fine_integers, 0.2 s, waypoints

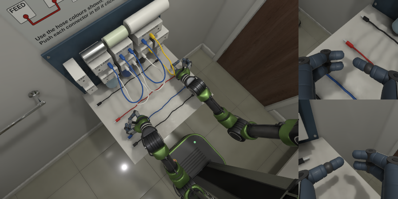R 681 -261 80, 71 -64 -28, -62 -76 17, 15, tips 0 -16 130, 12 16 131, -12 16 130. L 585 242 101, 59 39 -71, 59 -80 5, 15, tips 0 17 129, 12 -16 131, -12 -15 131. Base. Camera 417 254 991, 20 -20 -96, -65 -76 2
68150,-26092,8050,20753,-5909,14588,1497,0,-1632,12956,1152,1562,13078,-1151,1588,13049,58487,24197,10065,-25890,-8800,-10912,1506,0,1676,12932,1152,-1559,13058,-1151,-1520,13057,0,0,0

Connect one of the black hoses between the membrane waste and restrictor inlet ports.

72151,-25535,6231,19525,-6471,13212,1518,0,-1607,12906,1151,1539,13065,-1152,1598,13042,61595,28306,8168,-25296,-9694,-10194,1530,0,1615,12897,1152,-1518,13069,-1152,-1517,13072,18,0,-1
